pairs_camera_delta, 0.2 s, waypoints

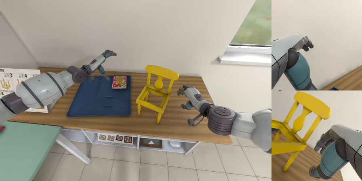R 273 53 663, -6 23 97, -11 -97 22, 50, tips 21 22 154, 30 93 155, 6 94 154. L -172 -170 811, 55 13 83, -26 97 2, 119, tips 21 32 141, 30 -147 142, 6 -149 143. Base. Head 6 46. Camera 686, 0 -69 -72

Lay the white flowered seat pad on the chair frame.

R: position x=+0 y=+1 z=+0 rotation rx=-0.1 ry=+0.3 rz=+0.4 grip=+1 thumb thumb_x=+0 thumb_y=+1 thumb_z=-1 index index_x=+0 index_y=+1 index_z=+0 middle middle_x=+0 middle_y=+0 middle_z=+0 | L: position x=+1 y=+7 z=+14 rotation rx=-4.3 ry=-4.5 rz=-0.4 thumb thumb_x=+0 thumb_y=+0 thumb_z=+0 index index_x=+0 index_y=+0 index_z=+0 middle middle_x=+0 middle_y=+1 middle_z=+0 | base forward=+0 left=+0 turn_left=+0.0
